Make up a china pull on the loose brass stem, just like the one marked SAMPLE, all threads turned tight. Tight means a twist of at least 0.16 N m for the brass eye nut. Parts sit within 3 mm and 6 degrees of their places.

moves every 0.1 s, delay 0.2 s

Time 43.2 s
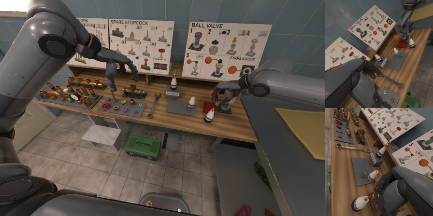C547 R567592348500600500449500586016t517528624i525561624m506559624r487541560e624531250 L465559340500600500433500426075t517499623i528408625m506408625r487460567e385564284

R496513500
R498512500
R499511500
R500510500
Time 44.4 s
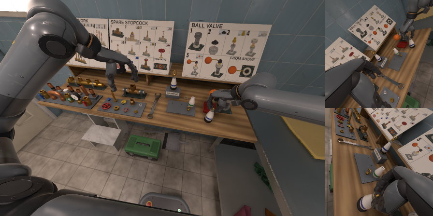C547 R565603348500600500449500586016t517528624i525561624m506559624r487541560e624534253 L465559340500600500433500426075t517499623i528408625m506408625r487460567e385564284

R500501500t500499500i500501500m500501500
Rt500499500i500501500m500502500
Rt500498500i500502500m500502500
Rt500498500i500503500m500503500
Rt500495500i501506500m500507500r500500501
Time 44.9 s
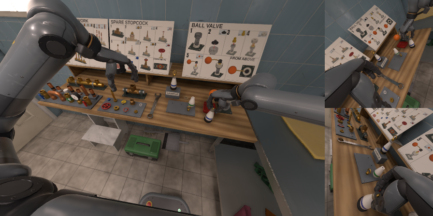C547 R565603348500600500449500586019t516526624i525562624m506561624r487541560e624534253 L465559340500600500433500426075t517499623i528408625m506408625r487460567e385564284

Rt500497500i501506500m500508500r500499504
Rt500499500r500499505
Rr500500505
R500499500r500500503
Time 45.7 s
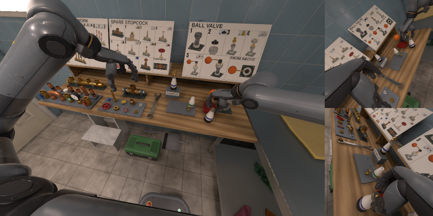C547 R565600348500600500449500586030t516523624i526569624m506570624r487540566e624534252 L465559340500600500433500426075t517499623i528408625m506408625r487460567e385564284

R473487518507497493500e492499524
R462497526510495490500e488504536
R458503529512494488500e483509543
R458507529512494488500
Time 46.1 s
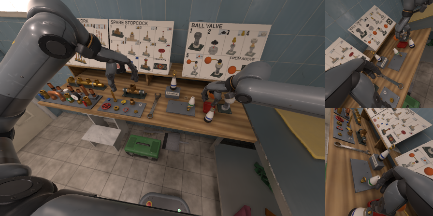C547 R554594355510599510445497583029t516524624i526569624m506570624r487540567e620533262 L465559340500600500433500426075t517499623i528408625m506408625r487460567e385564285

R467514522510495491500
R478519514507497494500
R489518507504499497500
R497513502
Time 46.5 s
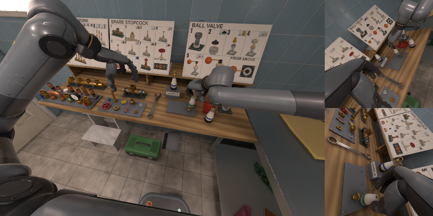C547 R540600365522594525438494579029t516524624i526569624m506570624r487540567e613540277 L465559340500600500433500426075t517499623i528408625m506408625r487460567e385564284

R501507500
hold
R499500500500499500500
hold
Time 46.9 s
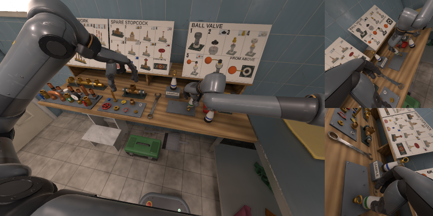C547 R539603366523594526438493578029t516524624i526569624m506570624r487540567e612542279 L465559340500600500433500426075t517499623i528408625m506408625r487460567e385564284

hold
R500505500t500501500i500501500
R500511500i500499500m500499500
R500521500i500499500
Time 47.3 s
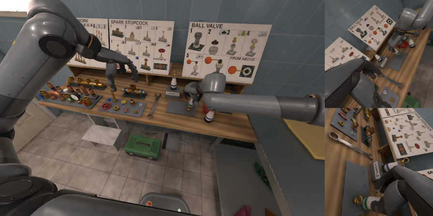C547 R539604366523594526438493578029t516524624i526569624m506570624r487540567e612543279 L465559340500600500433500426075t517499623i528408625m506408625r487460567e385564284

R500527501
R501527501e499511503
R500523500e498509503
R500516499e500510502
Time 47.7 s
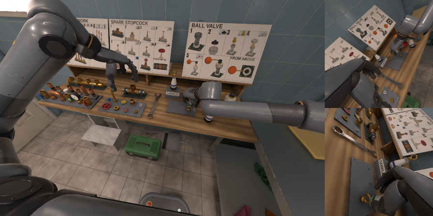C547 R539615367522594526438493578027t517525624i525569624m506569624r487540567e611548280 L465559340500600500433500426075t517499623i528408625m506408625r487460567e385564284

R500511499
R500508500
R500507500500499500500
R500504500
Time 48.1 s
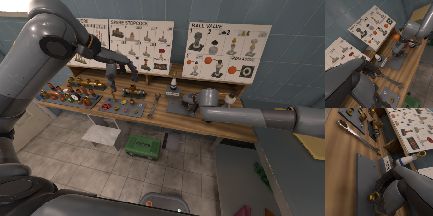C547 R539621367522594526438493578027t517525624i525568624m506569624r487540567e611552281 L465559340500600500433500426075t517499623i528408625m506408625r487460567e385564284

hold
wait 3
R500500501t500503500i500499500m500498500
Rt500505500i500496500m500495500
Rt500505500
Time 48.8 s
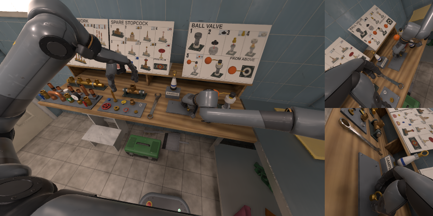C547 R539622367522594526437493578027t517525624i525568624m506569624r487540567e611552281 L465559340500600500433500426075t517499623i528408625m506408625r487460567e385564284

Rt500505500i500496500m500495500
Rt500505500i500496500m500495500
Rt500504500i500496500m500495500
Rt500505500i500496500m500495500
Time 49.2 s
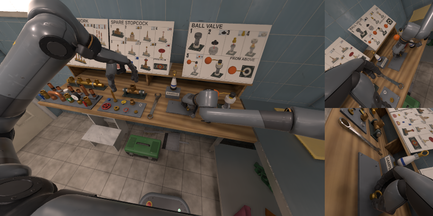C547 R539622367522594526437493578016t517531624i525564624m506563624r487540567e611552281 L465559340500600500433500426075t517499623i528408625m506408625r487460567e385564284

Rt500505500i500496500m500495500
Rt500505500i500496500m500495500
Rt501500500i500501500m500495500
Rt501502499i500499500m500499500
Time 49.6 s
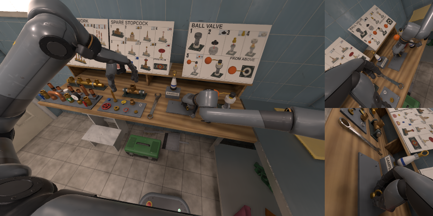C547 R539622367522594526437493578006t516536624i525560625m506557625r487540567e611552281 L465559340500600500433500426075t517499623i528408625m506408625r487460567e385564284

Rt502513496i500494498m500496498r500500499
Rt502524491i499488496m500492495r500500497
Rt504529487i499484494m500488493
Rm500488493r500500497
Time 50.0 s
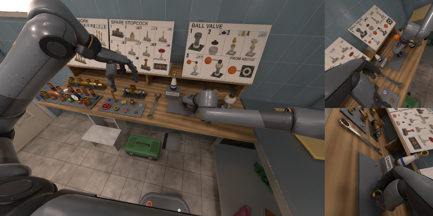C547 R539622367522594526437493578002t517538623i525560625m506554624r487540566e611552281 L465559340500600500433500426075t517499623i528408625m506408625r487460567e385564284

Ri499484494m500487493r500500497
R500500501r500500497 Lt500496500i500502500m500503500
R500495501m500487492r500500497 Lt500494500i500505500m500505500
R501490500t503521490i499485494m500486491r500500497 L501501500t500494500m500505500
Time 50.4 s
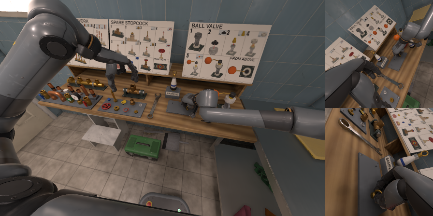C547 R539621367522594526437493578000t517541622i525558624m506554624r487540562e611552281 L465559340500600500433500426075t517499623i528408625m506408625r487460567e385564284

R500480500t501514494i499488495m500488493 L506504500499498497500t500494500i500505500m500505500
R500471499t501513495i499489496m500490494r500501497 L511508499499496494500t500499500i500500499m500501500
R503459497500496500500 L517513499498493491500t500492500i500504500m500504500r500500499
R509453494500491500500e509467483 L523518500497491488500t500499500i500502500m500502500
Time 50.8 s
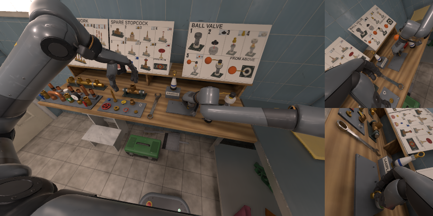C547 R539615367522594526437493577000t517544622i524557624m506553624r487541559e612548280 L467561340503600499435501424062t517492623i527413625m506414625r487460567e385566284

R517457488499483500500t501515494m500489494r500501499 L531523499497489485500t500494500i500504500m500503499
R523466483499476500500t502519492i499487495m500487493 L536527499496487482500t500502500i500501500m500501500e507530496
R521478485499478501500t502521490i499485494m500486492r500501500 L530523499497489485500m500499500r500500501e523551502
R514490490499485501500i499485493 L519516499498493491500m500499500e546572507
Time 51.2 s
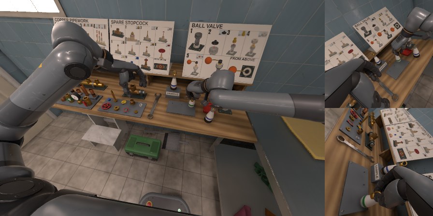C547 R544597363517594530423494564000t517543622i524557624m506553624r487542557e617534269 L479569339524597496448509415055t517488623i527416624m506417624r487460566e387575283

R509497494499489500500 L513511500499495494500e563574505
R508499495499490500500t502517493i499487495m500488493 L512511500499496494500e564560499
R509498494500491500500t501513495i499490496m500490494 L512510499498496495500e555544493
R509497492500491500500 L512509498498496495500e544530490
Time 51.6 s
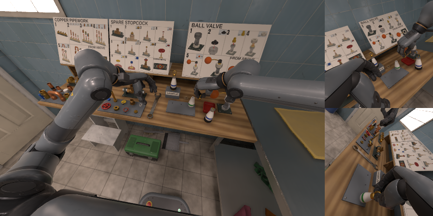C547 R550592359510594534411493544000t517543622i524557624m506553624r486543557e619530262 L488575339539592497460514410058t517490623i527416625m506416624r487460567e411605284

R509497493499490500500 L512510498499496495500e533522487
R510499493499489500500 L513512499499495494500e527519484
R517500488499481500500t501514494i499489495m500489493 L525520499497490488500e525522470
R525500482499472500500t501513495m500489494 L538530498496486482500e523524455
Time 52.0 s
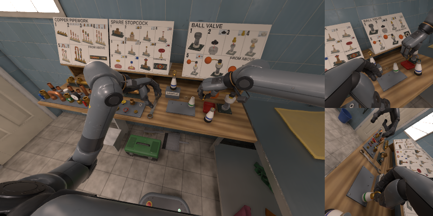C547 R554591357505594535405493531000t517543622i524557624m506553624r486543557e621531260 L494579339547588497467515407058t517490623i527416625m506416624r487460567e427616278

R525500481500472501500t501516493i499488495m500488493 L545535496495484479500e518521447
R521499485500476502500t502519492i499487495m500487493 L546536496495483478500e509514449
R514500490500483501500t502521490i499486494m500486491e502508501 L545537497495483477500e501508458
R507501494499490500500 L545537497496483477500e500505467
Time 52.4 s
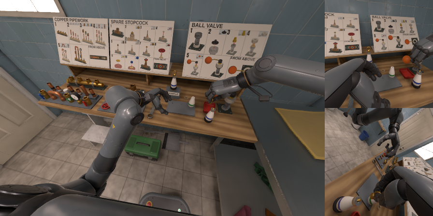C547 R563591350492594534400493495000t517543622i524557624m506553624r486543557e622533257 L511591338570571504492514401058t517490623i527416625m506416624r487460567e435625258

R504501498499495499500t502519492m500487492 L544533498496485480500e507503479
Rt501512495i499489496m500490494 L545529499496488484500e516503489
L544524502498491488500e517502504
L542518505499494492500e515500517
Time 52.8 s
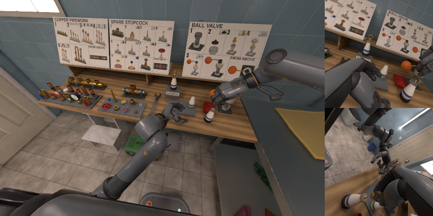C547 R567591347487594533402493481000t517543622i524557624m506553624r486543557e623535257 L532604338586547518518505402058t517490623i527416625m506416624r487460567e439627248

L534512507499497495500e511497525
R499500500 L527508507e507496527
L518505506500499499500e504496523
L511502504e502497515
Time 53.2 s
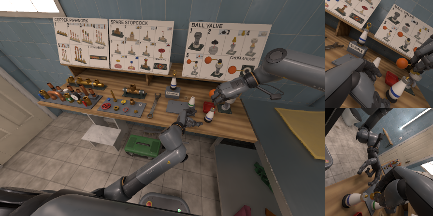C547 R567591347487594533402493481000t516542622i524556624m506553624r486543557e622535257 L549611340589538524526500403058t517490623i527416625m506416624r487460567e444626257

Le501498508
L501500500
hold
hold
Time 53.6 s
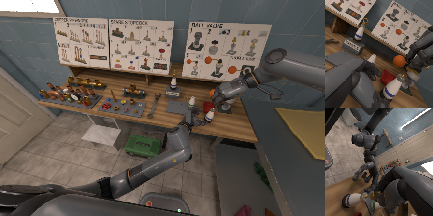C547 R567591347487594532402493481000t516542622i524556624m506553624r486543557e623535257 L554612342589537525526500404058t517490623i527416625m506416624r487460567e445625262

hold
hold
hold
L499500499
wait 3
R499502500498500498500t500513495 L505498501t500494500i499505500m500505500e502498507
R498505500496500495500 L510497504e504496514
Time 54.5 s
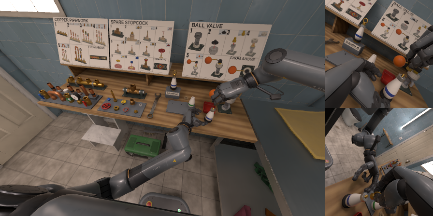C547 R567591347487594532402493481000t516542622i524556624m506553624r486543557e623535257 L554612341589537525526500404058t517490623i527416625m506416624r487460567e445625261

R497506501495501494500 L513497507i500505500m500505500e506494520
R497506501495501495500 L515496508t500496500i500505500m500505500e506493524
R498506500497500497500 L517495508t500496500i500505500m500504500e507491526
R500505500 L516495507i500505500m500504500e507490525
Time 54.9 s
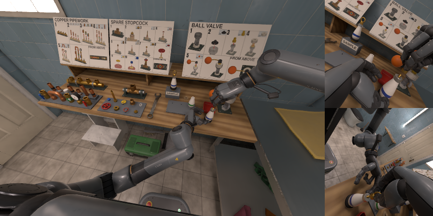C547 R566594347494596527402498482000t516542622i524556624m506553624r486543557e621535261 L558611343589537525526500404047t517485623i526422625m506421624r487460567e447623269

R500504500 L513496506t500496500i500505500m500504500e506491520
R500504500 L509497504t500496500i500505500m500504500e504493514
R500503500 L504498502t500496500i500505500m500504500e502496508
R500503499 L501500501t500496500i500505500m500504500
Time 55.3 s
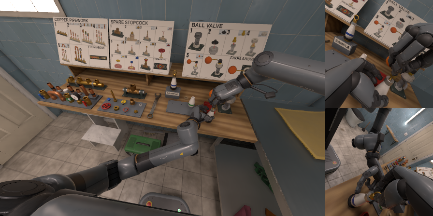C547 R566596347495597525402500482000t516542622i524556624m506553624r486543557e621535262 L565609346589537524526500403037t517481624i526428625m506426624r487460567e449619278

L500500500t500496500i500505500m500504500
Ri499489495m500489494 Lt500496500i500505500m500504500
Rt501512495m500490494 Lt500496500i500505500m500504500
Rt501514495m500489494 Lt500501500i500501500m500504500
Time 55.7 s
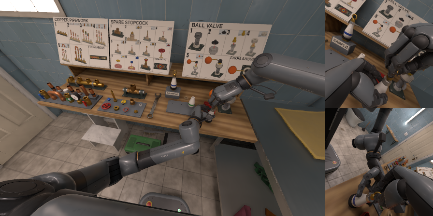C547 R566597347495597526402500482000t516542622i524556624m506553624r486543557e621536262 L566609346590537524526500403027t517476624i525434625m506431624r487460567e449618279

Rt502517494i499488495m500488493 Lt500499500i500501500m500499500
Rt502520492i499486494m500487492 Lt501487497i500506498m500504498r500500498
R500501500499505500500t503521491m500486492 Lt502476493i499511497m500509497r500500497
R500502501499511500500i499485493 Lt503469489i499515495m500513495
